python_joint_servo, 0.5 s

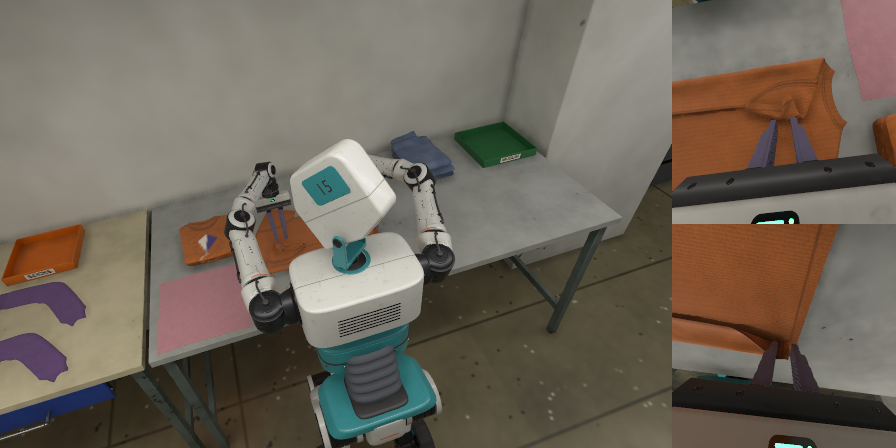R joints 106 19 -123 55 -45 108 29, 463 -200 839, -56 -1 -83, 1 -100 0, 25. L joints 102 8 -111 39 123 -107 30, 531 143 846, -38 0 -93, -1 100 1, 25. Torso joints 214. Base. Camera -654 199 1936, 72 -17 -67, -29 -95 -8
right.servo_j([1.848, 0.327, -2.141, 0.961, -0.791, 1.878, 0.500])
right.gripper.move(0.025)
left.servo_j([1.773, 0.142, -1.943, 0.677, 2.148, -1.863, 0.520])
left.gripper.move(0.025)
torso.move(0.214)
base.move(0.000, 0.000, 0.000)

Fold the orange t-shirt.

right.servo_j([1.953, 0.394, -2.125, 1.109, -0.883, 1.698, 0.552])
left.servo_j([1.887, 0.252, -1.970, 0.943, 2.078, -1.616, 0.623])
